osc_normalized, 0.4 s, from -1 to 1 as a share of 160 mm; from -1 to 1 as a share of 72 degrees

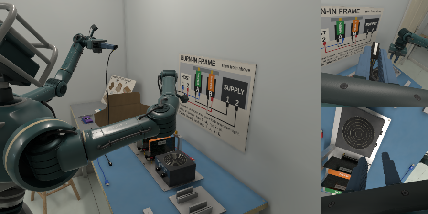R 565 -163 289, -1 -1 -100, -97 -26 1, 26. L 595 258 599, 39 -91 -14, -92 -40 0, 14. Base. Camera -122 -772 669, 69 66 -31, 69 -72 0

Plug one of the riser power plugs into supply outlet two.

[0.000, 0.000, 0.000, 0.000, 0.000, 0.000, 0.53, -0.108, -0.277, -0.351, 0.010, -0.002, -0.166, 0.99, 0.000, 0.000, 0.000]
